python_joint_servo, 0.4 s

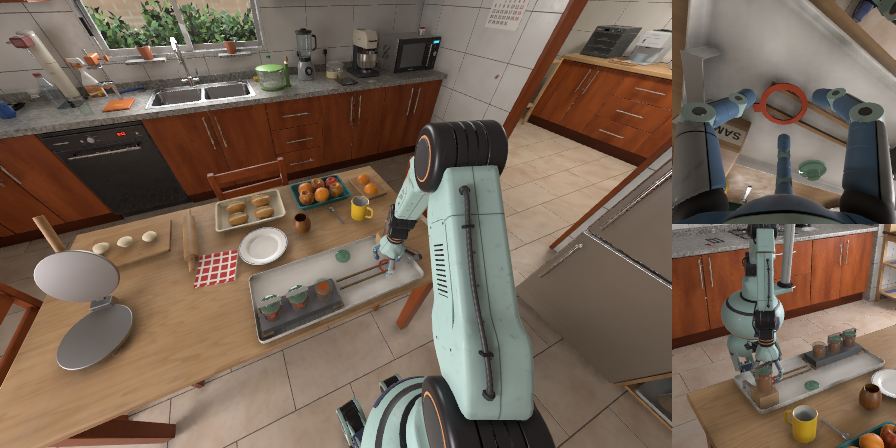R joints 25 39 109 9 24 -122, 404 -208 37, 1 0 -100, 3 100 0, 72, tips 0 -44 147, 38 22 147, -38 22 147. Torso joints 273. Base. Camera 46 176 763, 63 -29 -72, -42 -91 0
arm.servo_j([0.445, 0.688, 1.904, 0.154, 0.415, -2.126])
arm.gripper.move(0.072)
arm.move_thumb(0.000, -0.044, 0.147)
arm.move_index(0.038, 0.022, 0.147)
arm.move_middle(-0.038, 0.022, 0.147)
torso.move(0.273)
base.move(0.000, 0.000, 0.000)

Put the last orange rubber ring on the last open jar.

arm.servo_j([0.443, 0.715, 1.894, 0.160, 0.397, -2.131])
arm.move_index(0.038, 0.023, 0.147)
